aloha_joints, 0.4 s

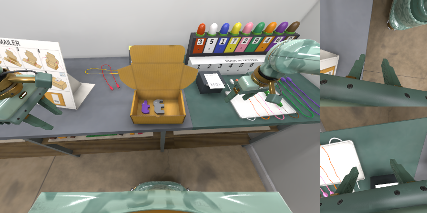R joints 127 66 -123 116 114 -83 62, 481 -330 107, 14 3 -99, -16 99 1, 75. L joints 123 83 -96 139 144 -120 8, 339 323 183, 0 0 -100, -100 0 0, 40. Torso joints 246. Base. Head 0 54. Camera 178 0 470, 58 0 -81, 0 -100 0
[2.142, 1.440, -1.671, 2.423, 2.519, -2.102, 0.141, 0.36, 2.225, 1.160, -2.147, 2.019, 1.994, -1.456, 1.083, 0.68, 0.246, 0.000, 0.000, 0.000, -0.001, 0.950]

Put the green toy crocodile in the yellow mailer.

[2.143, 1.439, -1.671, 2.423, 2.521, -2.104, 0.143, 0.36, 2.176, 1.294, -2.093, 1.785, 2.020, -1.465, 0.707, 0.68, 0.246, 0.000, 0.000, 0.000, -0.001, 0.950]
